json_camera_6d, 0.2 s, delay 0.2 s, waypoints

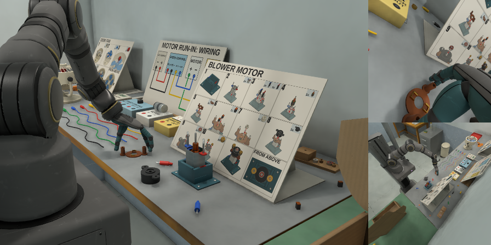R -152 75 1048, 0 95 30, 100 -2 4, 81, tips 12 -11 103, 18 88 105, 3 90 105. Base. Camera 411, -1 -95 -30
{"arm": {"position": [-0.152, 0.075, 1.048], "rotation": [-0.046, -0.301, 0.953, 0.999, -0.017, 0.043], "gripper": 0.081, "thumb": [0.012, -0.011, 0.103], "index": [0.018, 0.088, 0.105], "middle": [0.003, 0.090, 0.105]}, "base": [0.000, 0.000, 0.000]}

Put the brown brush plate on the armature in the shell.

{"arm": {"position": [-0.152, 0.074, 1.048], "rotation": [-0.041, -0.306, 0.951, 0.999, -0.026, 0.035], "gripper": 0.069, "thumb": [0.012, 0.000, 0.105], "index": [0.018, 0.083, 0.106], "middle": [0.003, 0.083, 0.105]}, "base": [-0.001, 0.000, 0.000]}
